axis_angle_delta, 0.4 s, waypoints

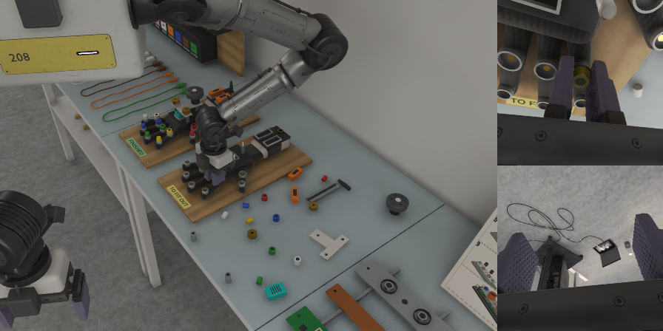R 518 13 335, 0 0 -100, 0 100 0, 94. L -33 281 53, 0 0 -100, 82 58 0, 16. Base. Camera 936 260 958, -74 8 -67, 12 99 -1

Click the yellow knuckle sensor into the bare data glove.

right position: 0.0 0.0 0.1
left position: 0.0 0.0 0.2; rotation: 0.31 0.13 0.94 0.1; gripper: 3.1
base: 0.0 0.0 0.0
